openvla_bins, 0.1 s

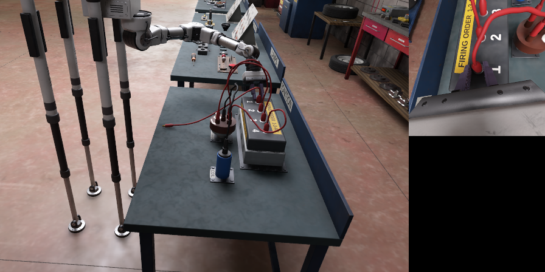R 248 -178 1408, 12 97 -21, -97 8 -21, 28. Base. Camera 1502, 6 -85 -53

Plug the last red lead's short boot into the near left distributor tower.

126 115 131 130 126 128 64 128 128 128
